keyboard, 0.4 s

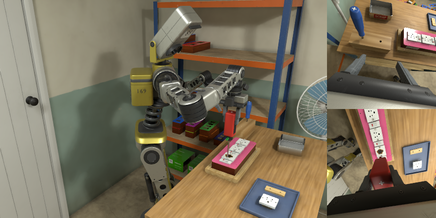R 285 462 1067, 0 100 -1, 81 0 -58, 42. L 342 551 1466, 48 78 -39, -62 0 -78, 86. Base. Camera 715, 0 36 93, 100 1 0

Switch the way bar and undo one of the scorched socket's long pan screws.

R> r1 w1 x10
